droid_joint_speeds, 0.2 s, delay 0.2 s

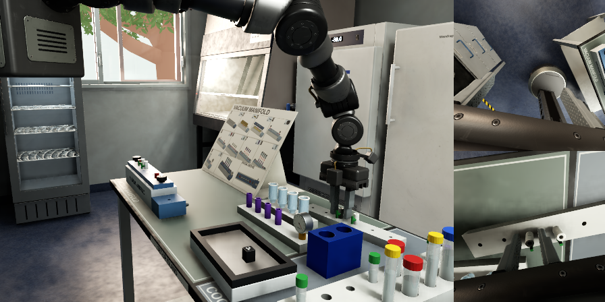R joints 71 65 -124 55 -42 19 -50, 393 -702 38, 0 0 -100, -62 -78 0, 29. L joints -34 145 30 103 -60 37 144, 503 384 452, 0 0 -100, 0 -100 0, 110. Torso joints 864. Base. Camera -502 -669 362, 94 28 -20, 29 -96 0

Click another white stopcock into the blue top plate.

[0.00, 0.00, 0.00, 0.00, 0.00, 0.00, 0.00, 0.94, 0.00, 0.00, 0.00, 0.01, 0.00, 0.00, 0.00, 0.00, 0.000, 0.000, 0.000, 0.00]
